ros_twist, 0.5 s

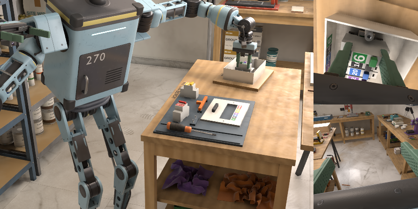R 372 -435 1333, 91 40 -7, 41 -90 15, 110. L 311 694 949, 1 -1 -100, -94 -34 -1, 44. Base. Camera 1532 -961 1678, -68 60 -43, 66 75 -1

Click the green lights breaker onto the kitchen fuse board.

right_twist: {linear: {x: 0.000, y: 0.000, z: 0.000}, angular: {x: 0.00, y: 0.00, z: 0.00}}
right_gripper: {position: 0.110}
left_twist: {linear: {x: -0.003, y: 0.008, z: -0.027}, angular: {x: 0.00, y: 0.02, z: 0.00}}
left_gripper: {position: 0.034}
cmd_vel: {linear: {x: 0.000, y: 0.000}, angular: {z: 0.000}}
